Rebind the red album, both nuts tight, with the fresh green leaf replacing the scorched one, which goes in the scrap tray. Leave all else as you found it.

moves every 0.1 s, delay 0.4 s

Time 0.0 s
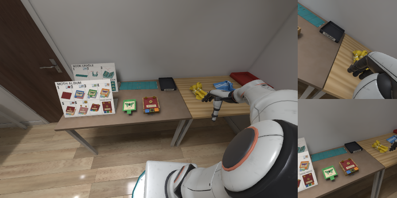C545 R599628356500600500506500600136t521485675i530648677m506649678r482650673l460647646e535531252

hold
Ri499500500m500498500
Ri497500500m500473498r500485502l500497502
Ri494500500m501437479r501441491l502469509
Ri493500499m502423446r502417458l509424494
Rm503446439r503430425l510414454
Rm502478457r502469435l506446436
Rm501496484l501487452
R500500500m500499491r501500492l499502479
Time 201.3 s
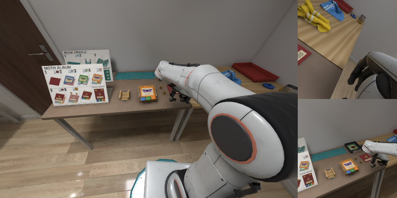C545 R552626372500600500600500510021t524537654i524596656m509562605r486557594l470556584e537531267

B526498500
B539497500
B549497500
B556497499
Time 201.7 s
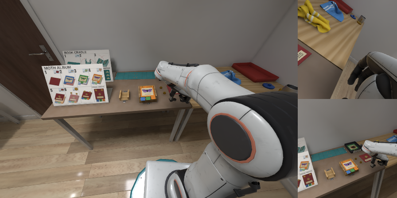C544 R552626372501600501599499510021t524537654i524596656m509562605r486557594l469556584e538531268

B560496499
B562496500
B558496500
B553497500
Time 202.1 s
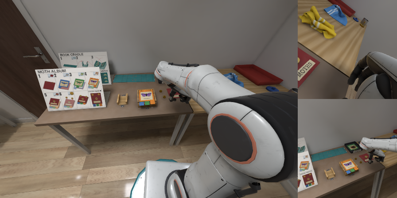C545 R552626372501600501599499510021t524537654i524596656m509562605r486557594l470556584e538531270

B544497500
B533498499
B520499499
hold
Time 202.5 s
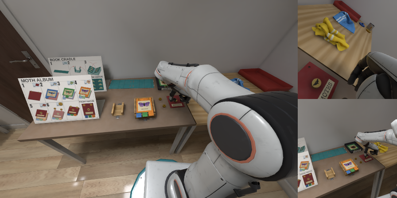C545 R552627372501600500599499510021t524537654i524596656m509562605r486557594l470556584e538531269

hold
hold
hold
R500508500
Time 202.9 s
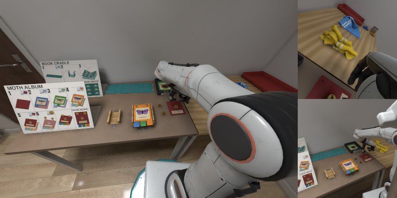C545 R552627372501600500599499510021t524537654i524596656m509562605r486557594l470556584e537531266

R500516500
R499524501500499500500
R499525501
R500520500500499500500
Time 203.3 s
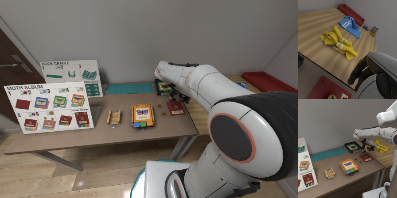C545 R552627372501600500599499510021t524537654i524596656m509562605r486557594l470556584e537531267

R500512499
R500505499
hold
hold
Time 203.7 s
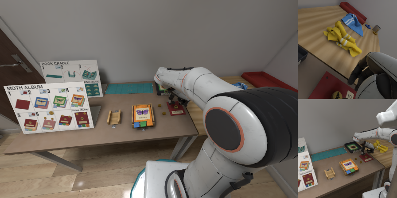C545 R551637373501600500599499511021t524537654i524596656m509562605r486557594l470556584e536532271

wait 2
R501506499
R501513499
R501516500
R501514499
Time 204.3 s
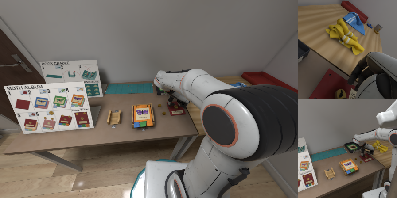C545 R551639373501600500599499511021t524537654i524596656m509562605r486557594l470556584e536532272

R501511499
R500508499
R500504500
hold
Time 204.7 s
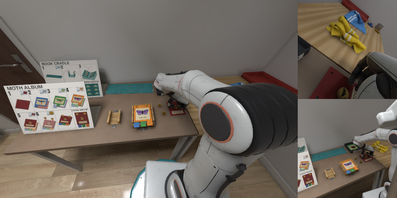C545 R552645373501600500599499511021t524537654i524596656m509562605r486557594l470556584e536533274

Rt500502500i500498500
Rt500507500i501492500
Rt500505500i500496500
Rt500502499i500498499m500500499r500500499l501500499
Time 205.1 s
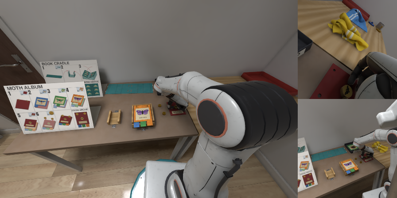C545 R552648373501600500599499511021t524537654i524596656m509562605r486557594l470556584e536533275

Rt501504498i501497498m500500496r500500496l501501497
Rt501508497i501493497m500500495l501501496
Rt501508497i501492497m500500495r500500496l501501496
Rt501507498i501493498m500500495r500500496l501501497
Rt500503500i500496500m500500496r500500496l500501497
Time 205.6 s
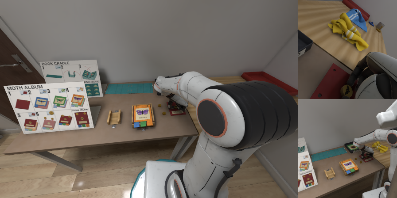C545 R552648373501600500599499511014t524541654i525591655m509562604r486557593l470556584e536533275

Rt500502500i500497500m500500496r500501496l500500497
Rm500500496r500501496l500500497
R500498499m500500496r499501496l500501497
R500488499t500504499i500496499m500500496r499501496l500501497
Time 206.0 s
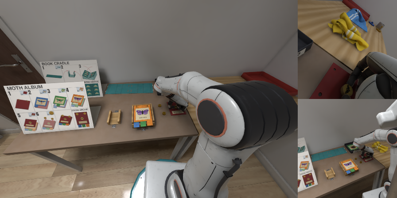C545 R552648373501600500599499511010t525544653i525589655m509562598r486557588l470557579e536533275

R500475499
R499461499t501505498i501495498m500501497r500502497l500501498
R495456496m500502498
R480464490t501506498i501494498
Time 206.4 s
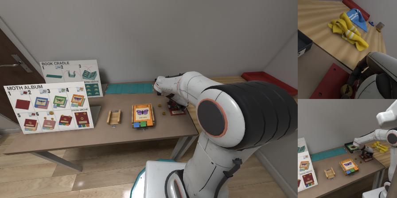C545 R552647372501600500599499511011t524543654i525589656m509562592r486558583l470558575e536533274

R466477483t500507498i501493498r500502499
R457491480t500508498i501492497
R454499478t501509497i502491496
R453502477499501501500t501510497i502490496
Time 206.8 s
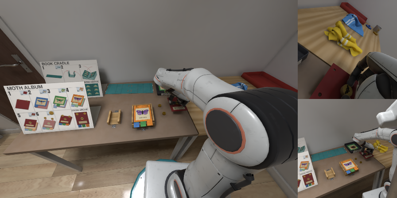C545 R549631372501600501599499511011t525544654i525589656m509563589r486560580l469559572e537531266

R453502478
R453502478
R454502478t501510496
R454502477
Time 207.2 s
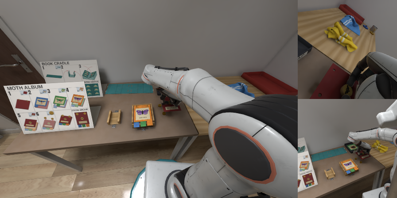C545 R531627363502600501599498511011t524544654i525589656m509564589r486561579l469559572e536531263

R453503477
R457503479499500502500
R462502482
R474501487
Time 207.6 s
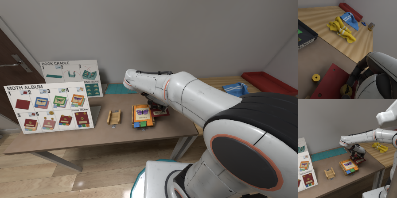C545 R511627354503600501599497510011t524544654i525589656m509564589r486561579l469559572e533531265

R484501491
R493500496
Rt501509497i501491496
Rt501505499i501494498
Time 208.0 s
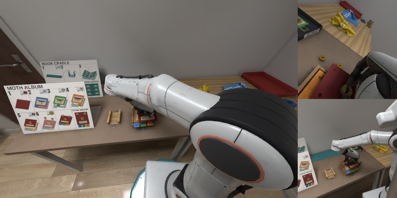C545 R493628345502600501599498510011t524544654i525589656m509564589r486561579l469559572e529532267

Rt501504499i501495498
R500500501
R498500509500500499500
R497500517500501498500t500505498
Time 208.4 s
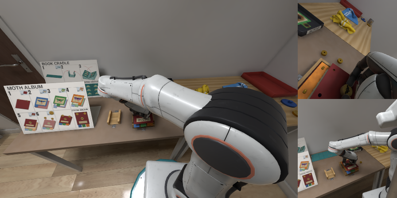C545 R490629344501600500599499510011t524544654i525589656m509564589r486561579l469559572e528532268

R498503517500501498500
R499504512t500506498
R500502506i501494497
Rt501505498i501495498
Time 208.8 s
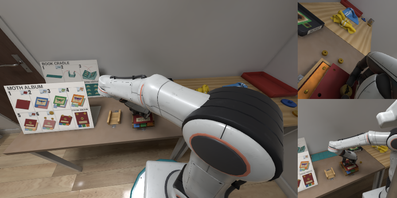C545 R489629347502600500599498510011t525543655i525589656m509564589r486561579l469559572e525533271

hold
hold
hold
hold
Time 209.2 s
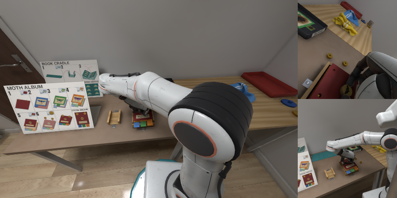C545 R489630351504600500599496510011t524543655i525589656m509564589r486561579l469559572e523534273

hold
R501499499
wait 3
R501500500
R501501500500499500500
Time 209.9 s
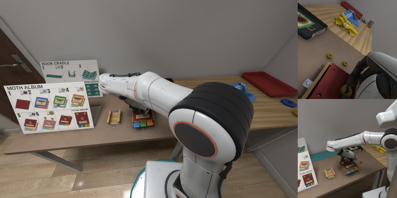C545 R489630351504600500599496510011t525543655i525589656m509564589r486561579l469559572e523534273

R501502500
R501503500
R501505500
R501505500
R500504500
R501504499
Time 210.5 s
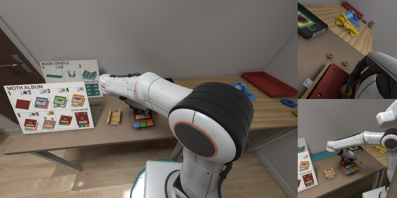C545 R489631351504600500599496511011t525543655i525589656m509564589r486561579l469559572e523534273

R501504499
R501503500
R501499500
R501499499t500506499i500494498
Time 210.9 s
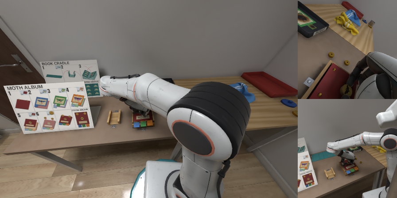C545 R489633351504600500599496510011t525543655i525589656m509564589r486561579l469559572e522534274

hold
Ri501494497
hold
hold
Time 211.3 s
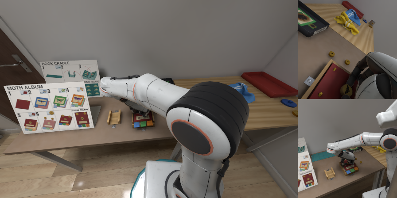C545 R489634351504600500599496511011t525543654i525589656m509564589r486561579l469559572e522534274

Rt501505498
Rt500502499i500497499
Rt500499500i500501500
hold
Rt500498500i500502500
Rt500498500i500502500
Rt500496500i500504500
Rt499494501i499505500m500498507r500497506l501497504
Rt499495500m500499508r500498505l501496505
Rt499496500m500500508r500497509l500499506
Rt500499500i500499500m500500509r500499506l500499504
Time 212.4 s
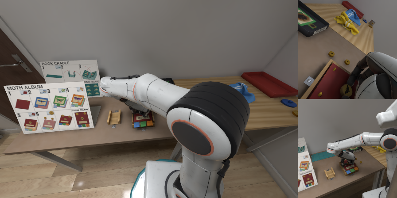C545 R489634351504600500599496511015t524541654i525592656m509564589r486561579l469559572e522534274

R503493500500500501500t500501500i500498500r499501505
R507484501499499503500t501502500r500500503l501500502
R513483502499493503500t500503500m500500502r500500503l501500502
R518489503500487502500t500502500l501500502
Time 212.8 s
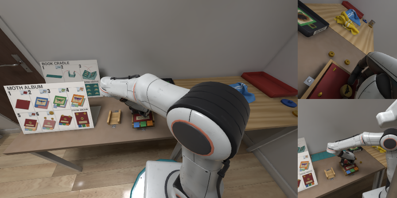C545 R489634351504600500599496511022t523536654i524596656m509563598r486558587l469557578e522534274

R521495504500484500500m500500502r500499502l500500503
R524497504500483500500
R525499504501482500500r500499501l500500502
R526499504501482500500
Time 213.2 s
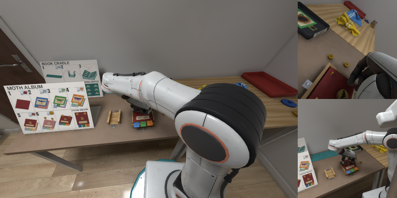C545 R492629352500600499598500518019t524538654i524594656m509562604r486558592l470556581e529532268

R526499505501483499500
R526498505501483499500
R525498505501483499500
R525499505501483500500
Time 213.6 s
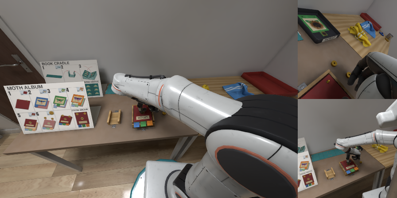C545 R502628354499600499590501543018t524539654i524594656m509562605r486557594l469556584e538531258

R525500504501483500500
R525499504502483499500
R523502504502483499500
R519506504501483500500
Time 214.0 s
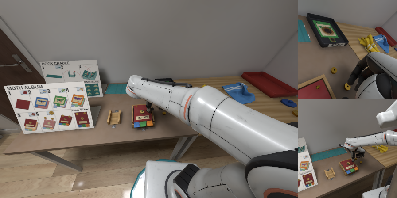C545 R513628357500600498575501566018t524539654i524594656m509562605r486557594l469556584e545531248

R516516503501488500500
R513528502501495500500
R508529501
R503520501
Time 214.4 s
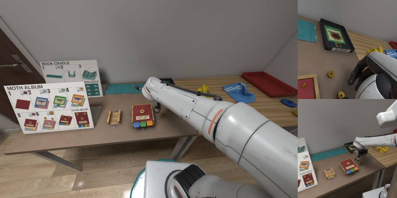C545 R523629359500600499555501583018t524539654i524594656m509562605r486557594l469556584e547533237

R500510500
R500504499
hold
hold
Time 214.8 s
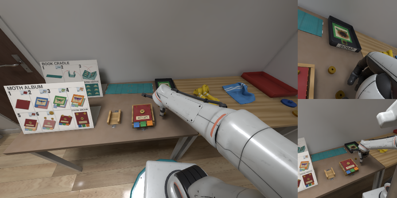C545 R527640359500600499548501588018t524539654i524594656m509562605r486557594l469556584e545533239

hold
hold
hold
R501500501
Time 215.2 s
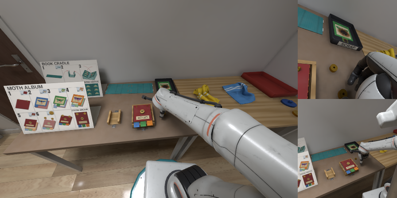C545 R527641359500600499549501587018t524539654i524594656m509562605r486557594l469556584e545533240

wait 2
R501505500
R502511499
R503514499
R502513499
R501510500
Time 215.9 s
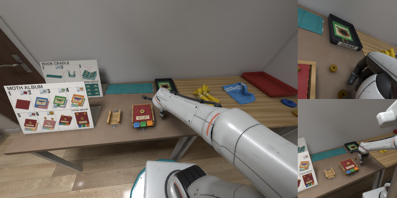C545 R527642360500600500549501587018t524539654i524594656m509562605r486557594l469556584e544532240

R501507500
R501504499
hold
hold
